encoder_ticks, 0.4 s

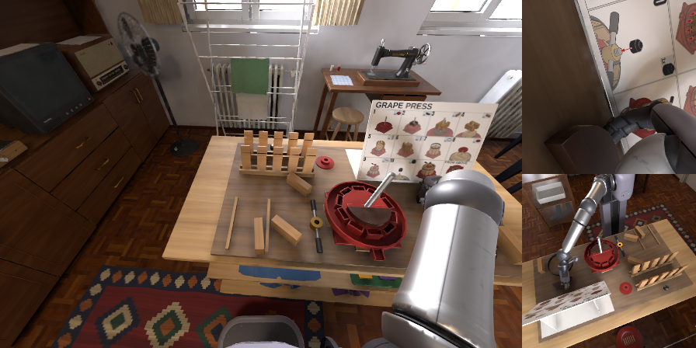R joints 106 35 -38 50 79 -26 -101, 520 -629 30, -4 -42 -91, 100 -9 0, 50, tips 13 7 105, 20 69 105, 5 72 105, -8 34 52. Torso joints 713. Base. Head -1 48. Camera 130 -4 584, 67 -1 -74, -1 -100 0
3252,2441,1611,2619,2950,1752,904,50,13,7,105,20,69,105,5,72,105,-8,34,52,713,0,0,2048,2039,2592

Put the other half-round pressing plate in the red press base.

3281,2430,1590,2635,2934,1742,920,35,14,29,102,19,57,104,5,60,103,-8,34,50,713,0,0,2048,2039,2592
